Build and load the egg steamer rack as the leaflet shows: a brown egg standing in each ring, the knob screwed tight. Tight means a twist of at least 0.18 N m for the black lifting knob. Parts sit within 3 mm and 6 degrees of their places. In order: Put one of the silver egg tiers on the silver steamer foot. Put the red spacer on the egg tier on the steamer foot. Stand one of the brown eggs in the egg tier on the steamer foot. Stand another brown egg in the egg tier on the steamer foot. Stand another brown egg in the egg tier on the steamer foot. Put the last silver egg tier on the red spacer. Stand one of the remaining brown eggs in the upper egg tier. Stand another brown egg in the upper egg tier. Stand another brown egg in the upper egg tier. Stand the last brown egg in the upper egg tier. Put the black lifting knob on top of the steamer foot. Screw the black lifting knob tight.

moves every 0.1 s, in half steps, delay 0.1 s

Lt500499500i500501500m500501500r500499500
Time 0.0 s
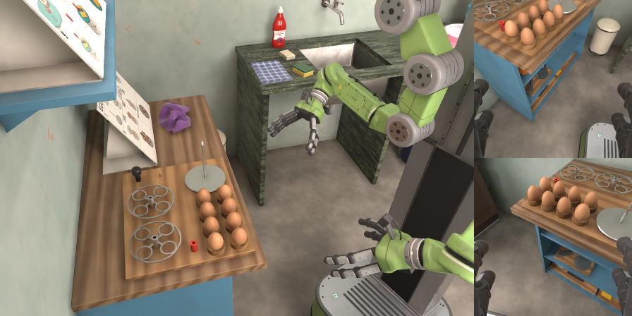C539 R539677489444555438425500567126t518426647i518574647m482574647r482426647e615647464 L562677386442559556569499573126t518574647i518426647m482426647r482574647e655640403

R496492498 L498494497500496500500t500494500i500506500m500506500r500494500
R490480493 L494488492500492500500t500488500i500512500m500512500r500488500
R479458485 L487478482499484498500t500489500i500511500m500511500r500489500
R468436476 L479468471498474497500t500491500i500511500m500511500r500489500
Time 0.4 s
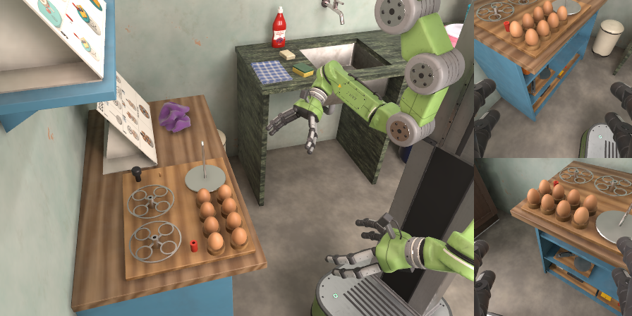C539 R536673488444555438426500567126t518426647i518574647m482574647r482426647e616647465 L560675383438559552564499577110t518563647i518437647m482437647r482563647e655640403

R459420471 L471458464499466496500t500494500i500511500m500511500r500489500
R456414470 L469454461499464496500t500495500i500511500m500511500r500489500e499498498
R457420472 L467454462498462497500t500495500i500511500m500511500r500489500e496500498
R464432474 L466452460498462497500t500493500i500511500m500511500r500489500
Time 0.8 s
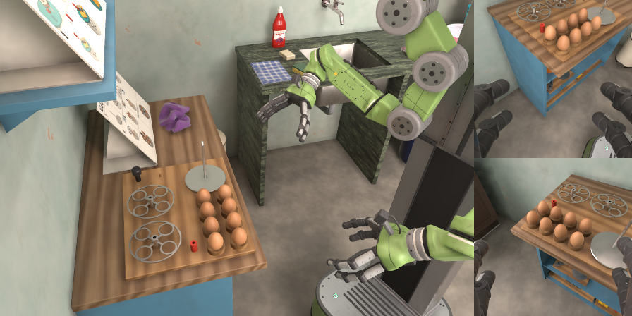C539 R526655481444555438425500567126t518426647i518574647m482574647r482426647e616646473 L552666375429562534541498591089t518555647i518450647m482450647r482550647e654639403

R474448482 L466452460498462497500t500492500i500511500m500511500r500489500
R483466490 L466452460498462497500t500492500i500511500m500511500r500489500
R492482496 L468454459498462497500t500491500i500512500m500512500r500488500
L468452459496464495500t500491500i500512500m500512500r500488500
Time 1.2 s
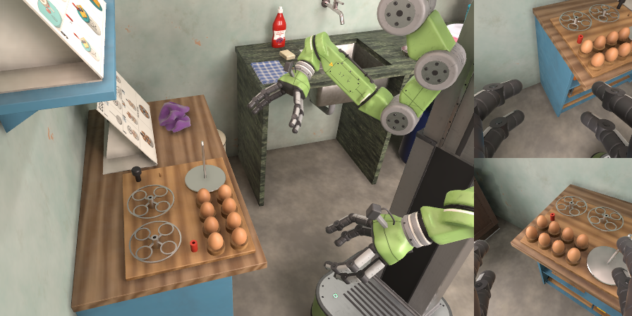C539 R522647478444555438425500567126t518426647i518574647m482574647r482426647e614646477 L544656365425565512514498599065t518544647i518464647m482464647r482536647e651637401

L469454461496464495500t500491500i500505500m500505500r500495500
L467454462498462497500t500489500i500505500m500505500r500495500
L470458465498466497500i500501500m500501500r500499500
L476462471498472497500t500491498i500516496m500516496r500484496
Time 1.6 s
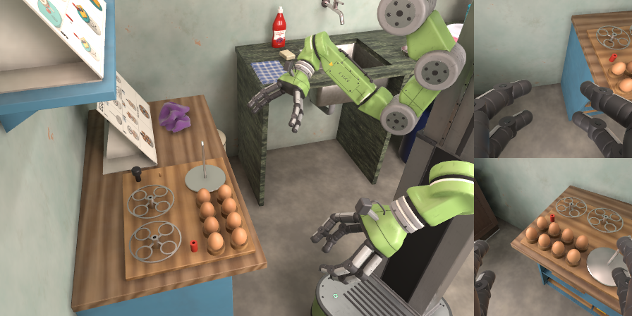C539 R522647478444555438425500567126t518426647i518574647m482574647r482426647e614646477 L537646356427567491487499599045t518532647i518471647m482471647r482529647e644633398

L483474480499478498500t500497500i500502500m500502500r500498500
R503498500 L491482487499486498500t500495499i500506499m500506499r500494499
R503498500 L495490494499494498500t500499500i500494501m500494501r500506501
hold
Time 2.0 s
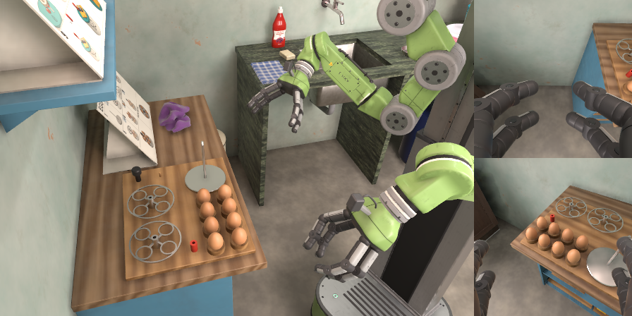C539 R522647478444555438425500567126t518426647i518574647m482574647r482426647e614646477 L534642352429568483476500597033t518526646i518477646m482477646r482523646e640631396

Lt500501501
hold
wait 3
R504498502 L506498501
hold
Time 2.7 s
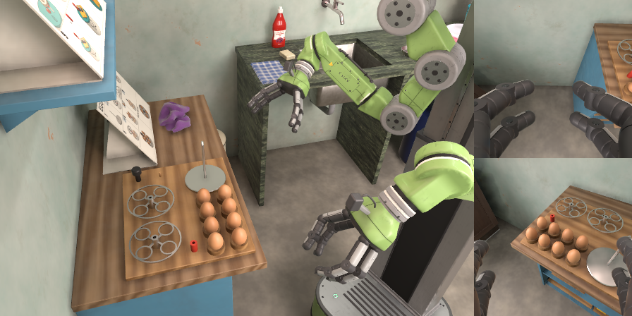C539 R522647478444555438425500567126t518426647i518574647m482574647r482426647e614646477 L534642352429568483476500597038t518527647i518473646m482473646r482527646e640631396

hold
hold
hold
B500496500
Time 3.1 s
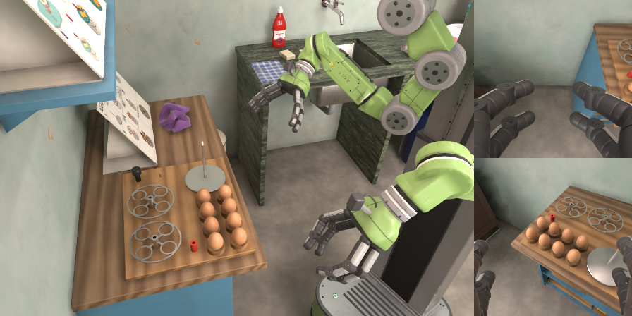C539 R522647478444555438425500567126t518426647i518574647m482574647r482426647e614646477 L534642352429568483476500597038t518527647i518473646m482473646r482527646e641631396

B500489500
B500481499
L497498510 B500474499
B500468499
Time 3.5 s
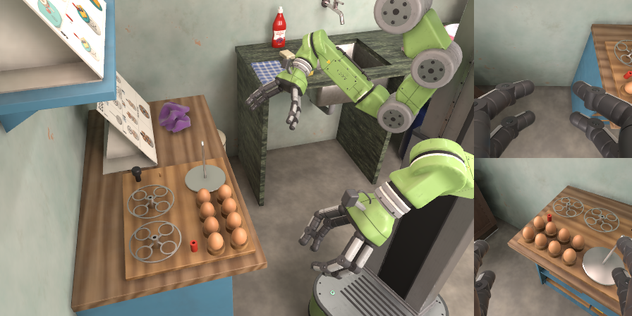C539 R520647482444555438426499567126t518426647i518574647m482574647r482426647e611646481 L532642356429568483476500597038t518527647i518473646m482473646r482527646e638631400

B501462499
B501456499
B500451499
B500447498
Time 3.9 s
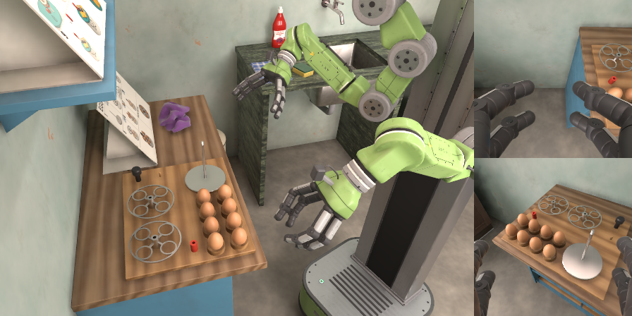C539 R508647500444555438426500567126t518426647i518574647m482574647r482426647e599646499 L519642374429568483477500597038t518527647i518473646m482473646r482527646e626631418

B501443498
B501440498
B500438498
B500437498
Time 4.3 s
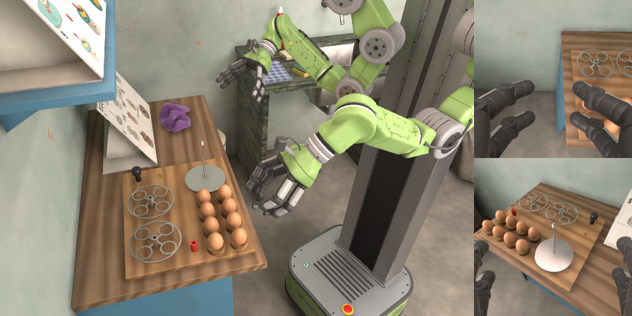C539 R495647520443555438426500567126t518426647i518574647m482574647r482426647e588646515 L506642393429568483477500597038t518527647i518473646m482473646r482527646e614631434

B500436498
B500437498
B501439498
B501441498
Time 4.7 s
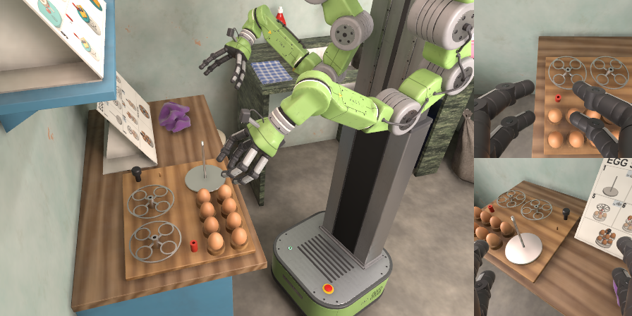C539 R480647544443555438427500568126t518426647i518574647m482574647r482426647e573646538 L490642418429568484478500598038t518527647i518473646m482473646r482527646e599631457

B500444498
B500448498
B501452499
B501458499
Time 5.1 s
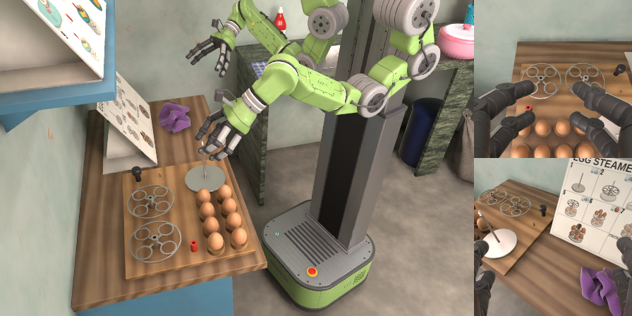C539 R466647565443555439427500568126t518426647i518574647m482574647r482426647e560646559 L476642439429568484478500598038t518527647i518473646m482473646r482527646e585631478

B500464499
B500470499
B500476499
B500484499
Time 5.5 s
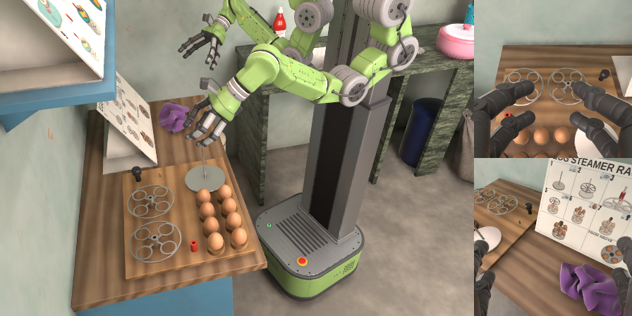C539 R458647579443555439427500568126t518426647i518574647m482574647r482426647e550646575 L467642452429568484479500598038t518527647i518473646m482473646r482527646e574631493

B500492500
hold
hold
hold
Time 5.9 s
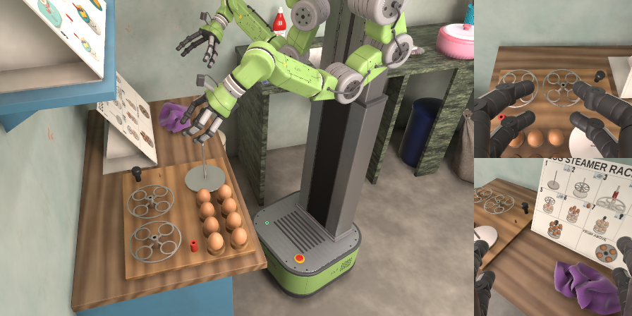C539 R457647580443555439427500568126t518426647i518574647m482574647r482426647e549646577 L466642454429568484479500598038t518527647i518473646m482473646r482527646e573631495

hold
hold
hold
L490504503
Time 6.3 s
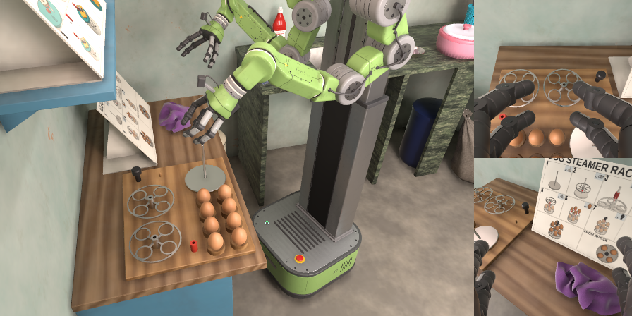C539 R457647580443555439427500569126t518426647i518574647m482574647r482426647e548646577 L466642454429568484479500598038t518527647i518473646m482473646r482527646e573631495

L477510502
L455518503500498500500
L434526504
L419534505500498500500
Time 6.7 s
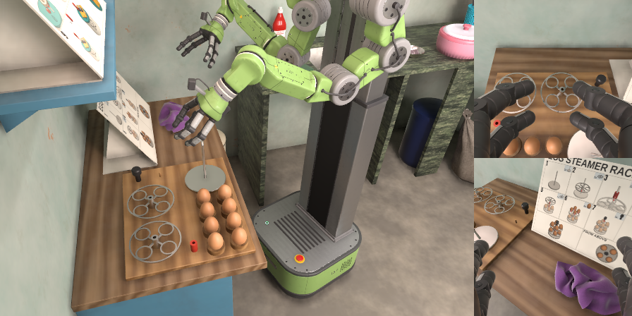C539 R457647580442555439427500569126t518426647i518574647m482574647r482426647e548646577 L458645454429569484478500598038t518527647i518473646m482473646r482527646e569631494

L413536507498498501500
L414534508498496501500
L419532508
L432526508500498503500
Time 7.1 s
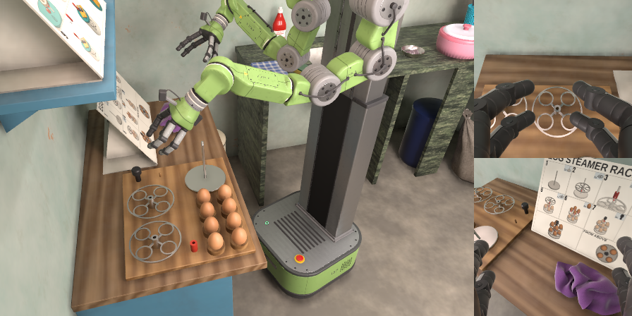C539 R457647580443555439427500569126t518426647i518574647m482574647r482426647e548646577 L439653455430569482476500597038t518527647i518473646m482473646r482527646e555629491

L448520506
L465514503
L481508501
L491502502
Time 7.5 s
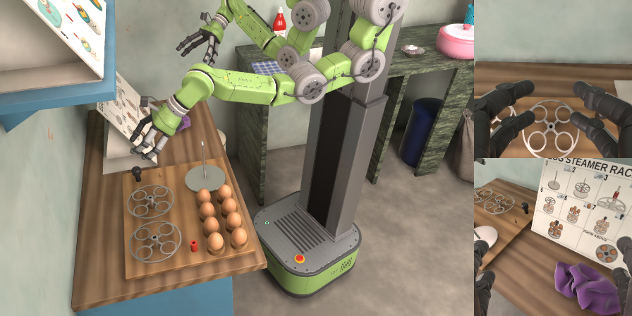C539 R457647580443555439427500569126t518426647i518574647m482574647r482426647e548646576 L428658456430569482475500597038t518527647i518473646m482473646r482527646e546627490

hold
hold
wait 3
L503498498
hold
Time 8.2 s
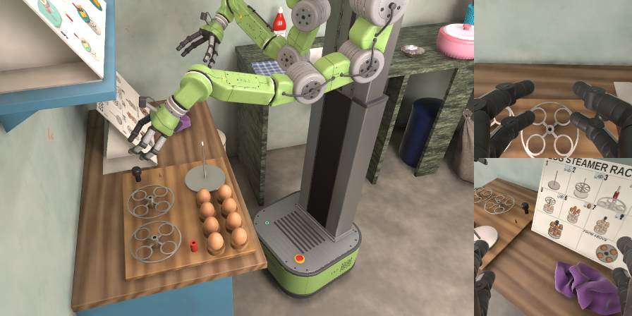C539 R457647580443555439427500569126t518426647i518574647m482574647r482426647e548646576 L427658456429568482475500597038t518527647i518473646m482473646r482527646e545627490

hold
hold
R503502500 L503502500
R503512500e500514500 L503512500e498516501
R503526500e498528501 L503526500e498530501
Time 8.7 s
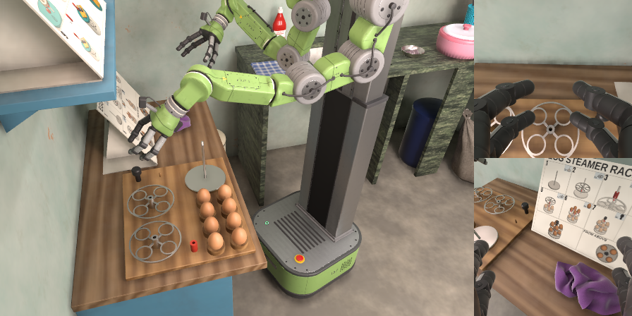C539 R457648580443555439427500569126t518426647i518574647m482574647r482426647e549647576 L427659456429568482475500597038t518527647i518473646m482473646r482527646e545628490

R503538500e500540500 L503538500e498540501
R502546499e502544499 L501546502e500544500
R502554499e502546499 L503554500e500548500
R503550500e502546499 L503550500e500546500
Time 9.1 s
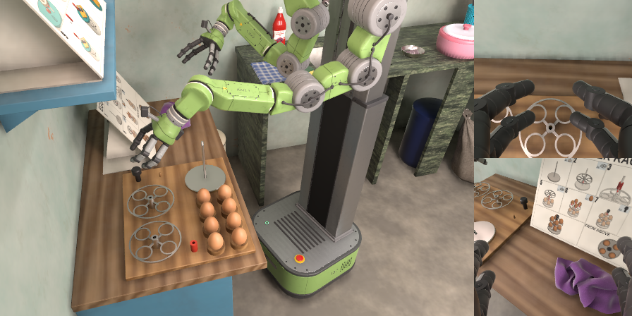C539 R457656580443555439427500569126t518426647i518574647m482574647r482426647e549653576 L427667456429568482475500597038t518527647i518473646m482473646r482527646e545635490

R504542502e498544501 L503542500e498544501
R503542500e498544501 L503540500e497544500
R503544500e498546501 L503542500e497544500
R503544500e500546500 L502544499e497544500
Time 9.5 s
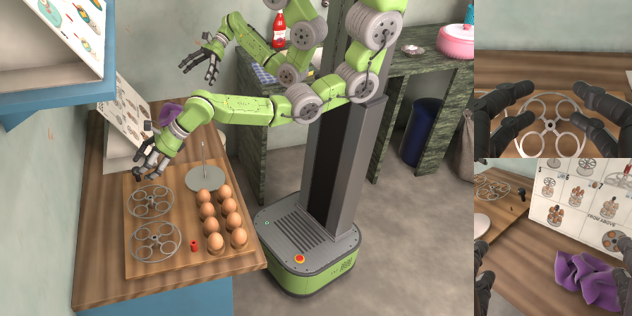C539 R457666580443555439427500569126t518426647i518574647m482574647r482426647e549663576 L427677456429568482475500597038t518527647i518473646m482473646r482527646e545645490

R501542502e498544501 L502542499e497544500
R503540500e498542501 L503538500e498542501
R503536500e498542501 L503534500e498540501
R503526500e495540504 L501526502e497536500
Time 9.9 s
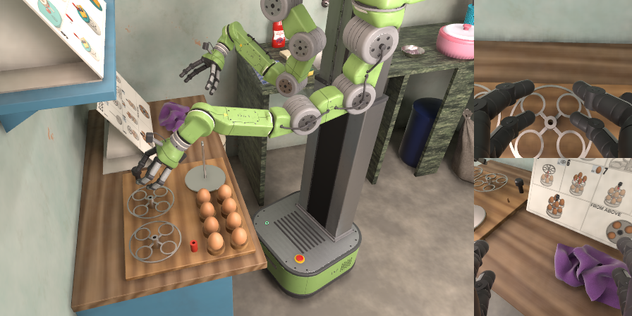C539 R457676580443555439427500568126t518426647i518574647m482574647r482426647e549673576 L427687456429568482475500597038t518527647i518473646m482473646r482527646e545655490

R502512499 L501512502e497522500
hold
hold
hold
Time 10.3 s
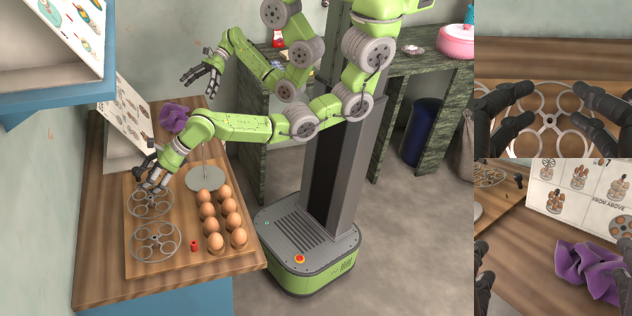C539 R457680580443555439427500569126t518426647i518574647m482574647r482426647e548679577 L427690456429568482475500597038t518527647i518473646m482473646r482527646e545660490

hold
L499514496
L496532491
L497548492
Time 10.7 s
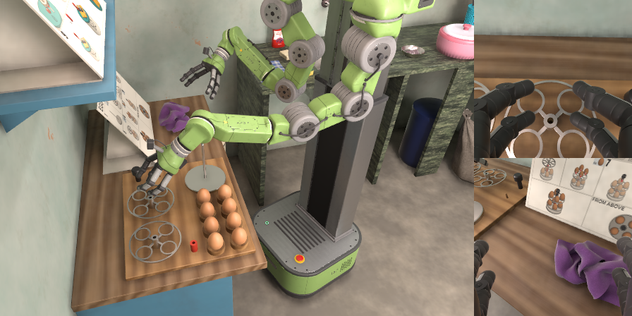C539 R457680580443555439427500569126t518426647i518574647m482574647r482426647e548679577 L426694455429568482475500597038t518527647i518473646m482473646r482527646e544661489

L500554497
L503544500
L503528500t500496499i500502500m500502500r500498500
L503516500t500491499i500508500m500508500r500492500
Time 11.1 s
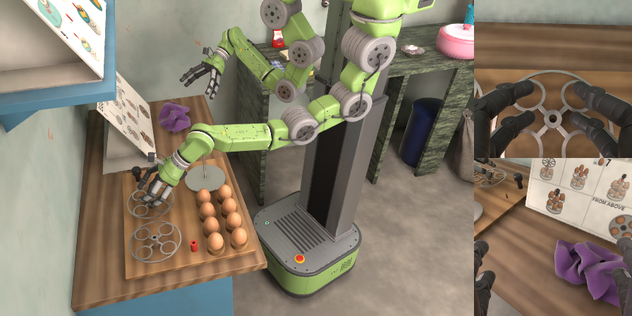C539 R457680580443555439427500569126t518426647i518574647m482574647r482426647e548679577 L426703455429568482475500597037t518526647i518473646m482473646r482527646e544663489

Lt500488500i500511500m500511500r500489500
Lt500489500i500511500m500511500r500489500
Lt500499499i500503499m500503499r500497499
Lt500496498i500508497m500508497r500491497
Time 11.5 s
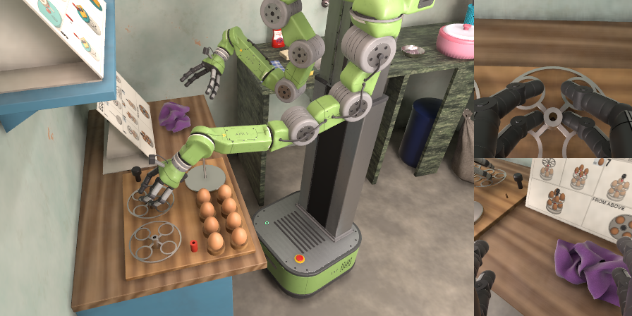C539 R457680580443555439427500569126t518426647i518574647m482574647r482426647e548679577 L426704455429568482475500597014t518514646i518484646m482483647r482517647e544663489

Lt500492496i500514494m500515494r500485494
Lt500488495i500517493m500518492r500481492
Lt500492497i500511496m500518493
hold
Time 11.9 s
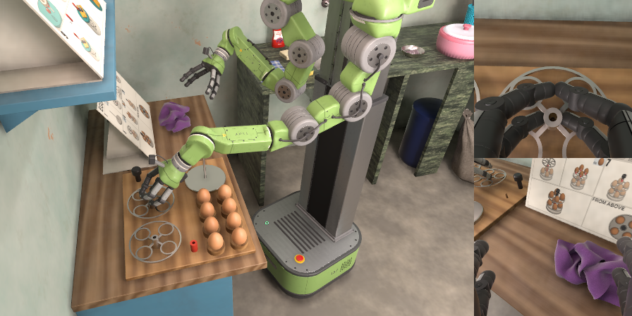C539 R457680580443555439427500569126t518426647i518574647m482574647r482426647e548679577 L426705455429568482475500597000t518508643i518495641m482485645r482516646e544663489

Lm500517493
hold
Lt500496498
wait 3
L503482500
L503464500
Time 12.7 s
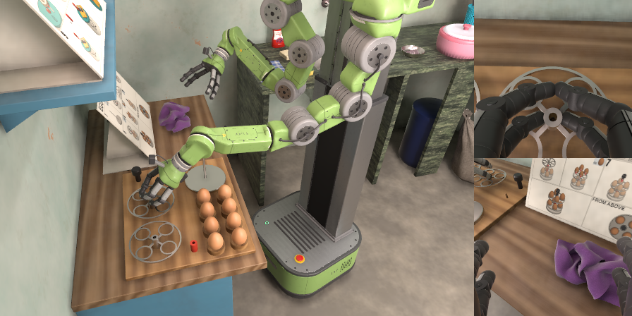C539 R457680580443555439427500569126t518426647i518574647m482574647r482426647e548679577 L426704455429568482475500597000t518507643i518495642m482485645r482516646e544663489

L504438502
L509418506
L518406514
L527406523502498499500
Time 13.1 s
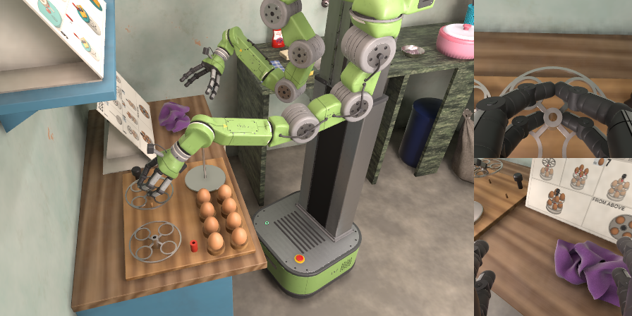C539 R457680580443555439427500569126t518426647i518574647m482574647r482426647e548679577 L427690456429568482475500597000t518507643i518495642m482485645r482516646e545659490

L540412535
L556422546
L567434555500498500500
L572442561
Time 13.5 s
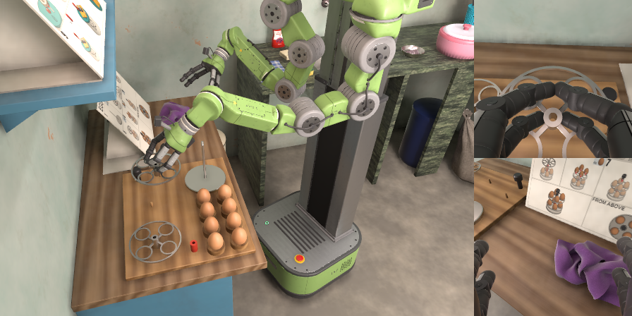C539 R457680580443555439427500568126t518426647i518574647m482574647r482426647e548679577 L435674462429568481474500597000t518507643i518495642m482485645r482516646e550657493

L576452563
L576462563502498499500
L568472559
Re500498500 L558480549e536512516
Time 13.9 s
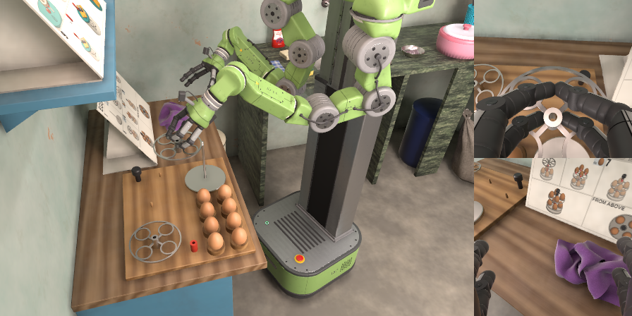C539 R457680580443555439427500568126t518426647i518574647m482574647r482426647e548679577 L451663476429568480473500596000t518507643i518495642m482485645r482516646e563658499

L542488534e522514509
Re500500500 L525492521500498497500e509510506
L513496511
L504498502500500500500
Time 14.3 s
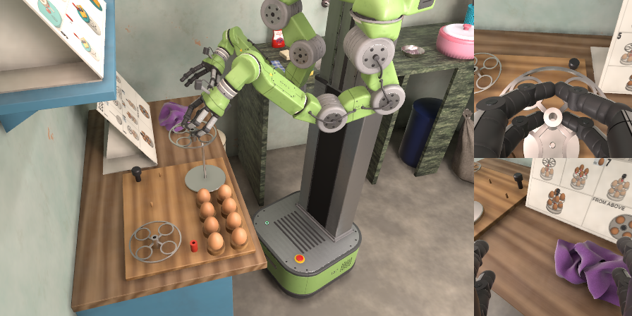C539 R457680580443555439427500568126t518426647i518574647m482574647r482426647e548679577 L461660483430568480472500596000t518507643i518495642m482485645r482516646e568660501

hold
hold
hold
hold
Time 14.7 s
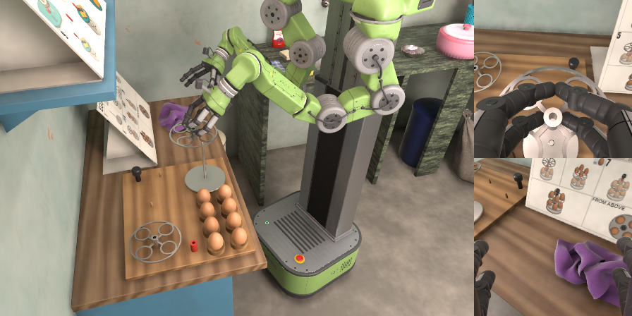C539 R457680580443555439427500569126t518426647i518574647m482574647r482426647e548678577 L461660484430568480472500596000t518507643i518495642m482485645r482516646e569660501

L516500505
L529504509499502498500
L530510507
R504498502 L524512505
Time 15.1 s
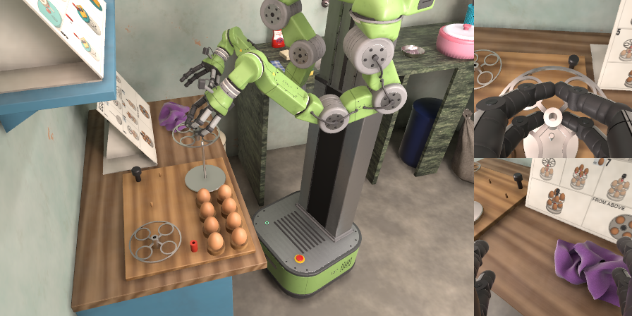C539 R457680580443555439427500569126t518426647i518574647m482574647r482426647e548679577 L463661484430568480473500596000t518507643i518495642m482485645r482516646e571661502

L514516505
L506522501
L502530499
L501540502
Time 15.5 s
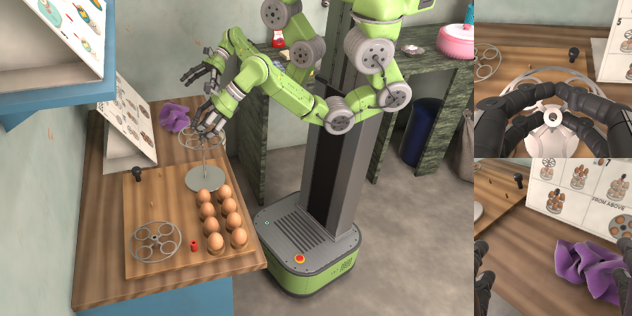C539 R457680580443555439427500569126t518426647i518574647m482574647r482426647e548678577 L466665485430568480473500596000t518507643i518495642m482485645r482516646e575663502

L501554502
L503568500
L503574500
L503574500
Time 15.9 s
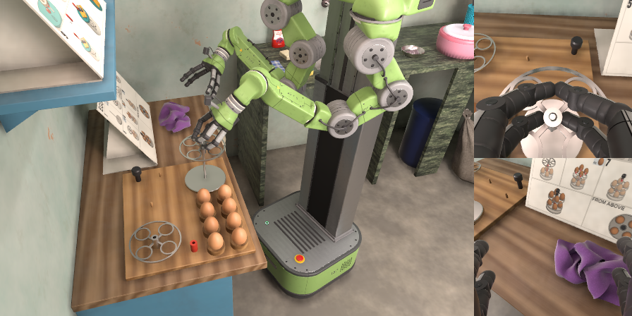C539 R457680580443555439427500569126t518426647i518574647m482574647r482426647e548678577 L466677485430569480473501596000t518507643i518495642m482485645r482516646e579667502

L503572500
L503570500
L503562500
L503550500
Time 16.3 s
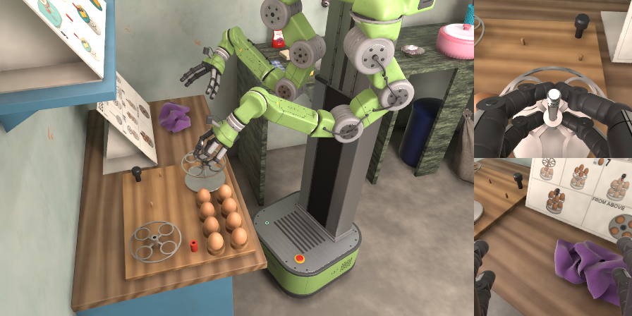C539 R457680580443555439427500569126t518426647i518574647m482574647r482426647e548678577 L466695485430569480473500596000t518507643i518495642m482485645r482516646e585672503

L503536500
L501522502i500505497r500483493
Lt500502500i500499500m500510496r500489496
L503500500t500512502i500487503m500498499r500502499
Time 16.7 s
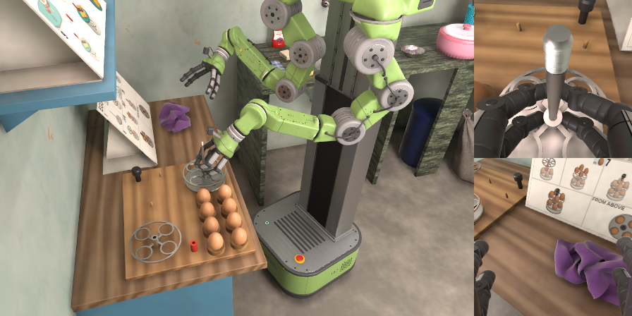C539 R457680580443555439427500569126t518426647i518574647m482574647r482426647e548678577 L466702485430568480473500596000t518508643i518495642m482485645r482516646e586674503

Lt500518504i500479505m500489501r500510501
Lt500515503i500481504m500488501r500512501
hold
Lt500503500m500496500r500504500
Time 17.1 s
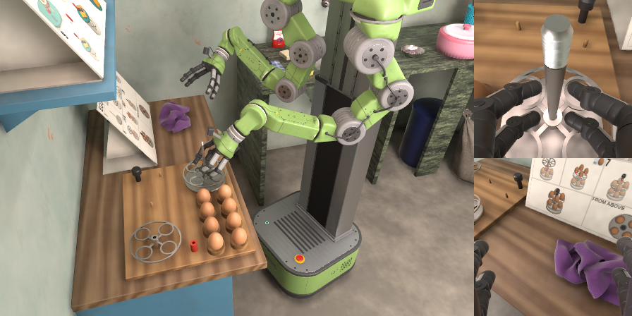C539 R457680580443555439427500569126t518426647i518574647m482574647r482426647e548678577 L466702485430568480473500596033t518525647i518476646m482475646r482525646e586674503

Lm500499500r500501500
hold
hold
L500484500
L500464500
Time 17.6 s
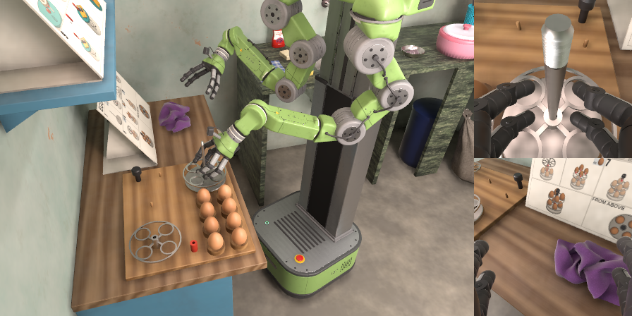C539 R457680580443555439427500569126t518426647i518574647m482574647r482426647e548678577 L467702485430569480473500596038t518527647i518474647m482473646r482527646e586674503

L503440500
L503422500
L500414500
L500410500
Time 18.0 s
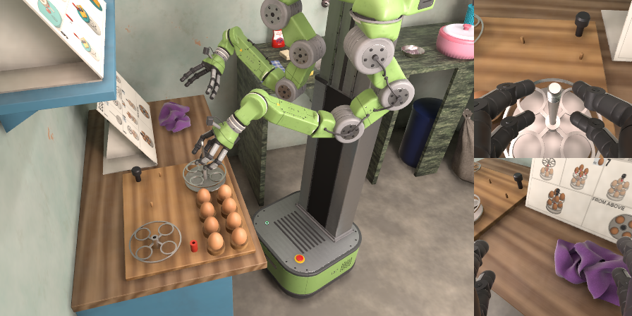C539 R457680580443555439427500569126t518426647i518574647m482574647r482426647e548678577 L467690485430568480473500596038t518527647i518474647m482473646r482527646e584671503

L501410494
L501416484i500501500
L500438456500496497500i500499500m500501500r500499500
L497470425502494496500i500499500
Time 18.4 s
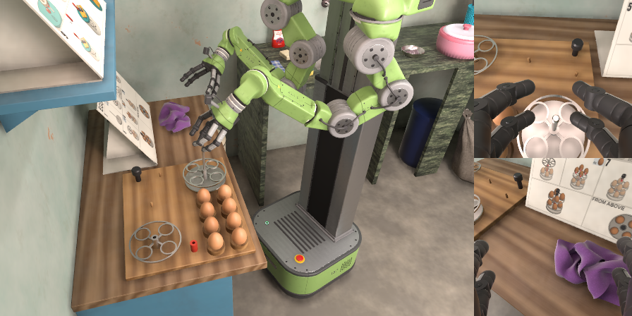C539 R457680580443555439427500569126t518426647i518574647m482574647r482426647e548678577 L466669483430568480473500596037t518527647i518474647m482473646r482527646e576664501

L496508411502494496500i500499500
L497534405502494496500
L499546404502494496500i500501500
L500548406500494497500
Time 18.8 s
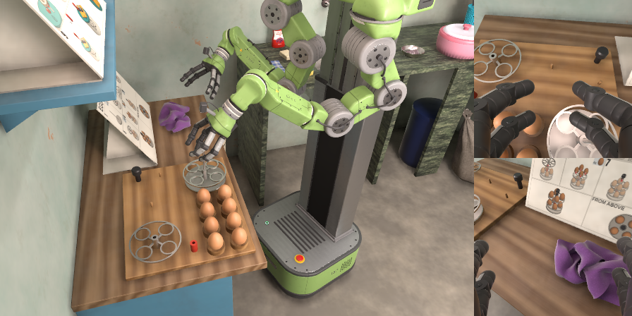C539 R457680580443555439427500569126t518426647i518574647m482574647r482426647e548678577 L465671466433571478469500595038t518527647i518473647m482474646r482526646e572663498

L498548407500494497500
L498548407500494497500
L498548407500494497500
L498550407499492496500
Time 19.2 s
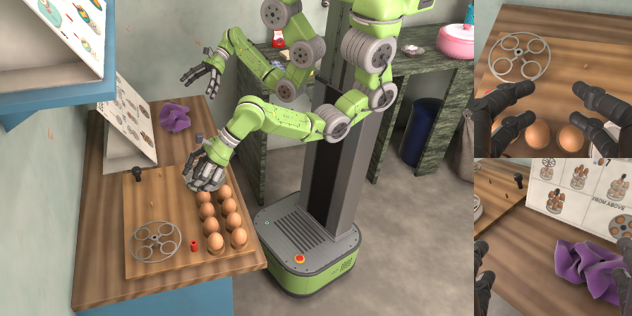C539 R457680580443555439427500569126t518426647i518574647m482574647r482426647e548678577 L465682445436573477465499594037t518527647i518474647m482474646r482526646e568664492

L497548408499492496500
L498546410500494497500
L499542421500494497500
L500534436
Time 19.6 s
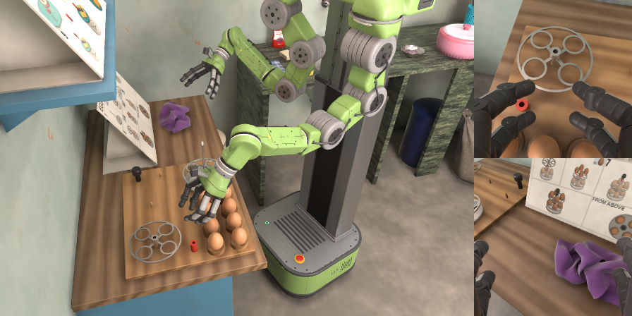C539 R457680580443555439427500569126t518426647i518574647m482574647r482426647e548678577 L464693424440576475461499592037t518527647i518474647m482474646r482526646e562664484

L500522456499496498500
L501514474
L502506489
hold
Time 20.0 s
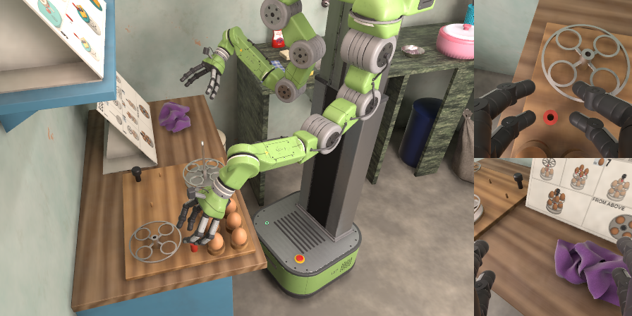C539 R457680580443555439427500569126t518426647i518574647m482574647r482426647e548678576 L463699413442577474458500591037t518527647i518474647m482474646r482526646e559663478

hold
hold
L501500502
hold
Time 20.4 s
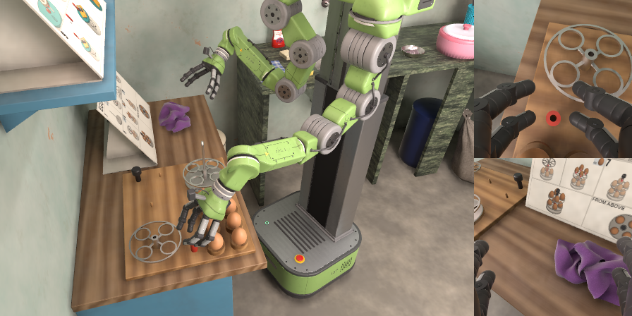C539 R457680580443555439427500569126t518426647i518574647m482574647r482426647e548678576 L463698413442577473458500591037t518527647i518474647m482474646r482526646e559663478

L500500503
hold
hold
hold
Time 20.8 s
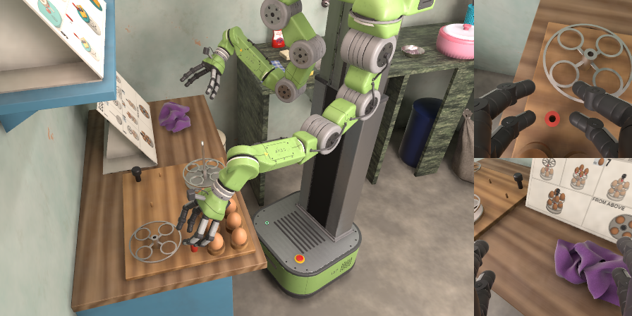C539 R457680580443555439427500569126t518426647i518574647m482574647r482426647e548678577 L463699413442577473458500591037t518527647i518474647m482474646r482526646e558664478

L501508502
L501518502
L501528502
L501532502
